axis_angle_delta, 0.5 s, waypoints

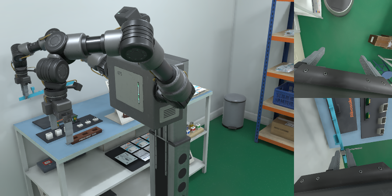R 365 -788 1029, 0 0 -100, -15 99 0, 20. L 545 203 1231, 0 0 -100, 0 100 0, 110. Base. Camera 873 1073 1703, -57 -73 -38, -78 62 -2

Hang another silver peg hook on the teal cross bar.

right position: -5.7 5.5 2.6; rotation: -0.03 -0.03 1.00 6.0
left position: 0.0 0.0 0.0
base: 0.0 0.0 0.0
